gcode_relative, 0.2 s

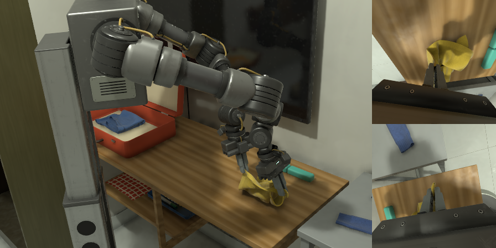R 533 -150 878, 29 -21 -93, -79 -60 -11, 7. L 444 11 876, 16 -17 -97, 96 26 11, 4. Base. Camera 137 -1300 1727, 8 89 -44, 99 -12 -7

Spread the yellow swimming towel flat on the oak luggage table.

T1 G91 G1 X2.4 Y3.7 Z20.7 A2.0 B-2.6 C-1.6 S7.2
T2 G91 G1 X4.6 Y3.7 Z21.5 A1.2 B-3.4 C-0.9 S0.0
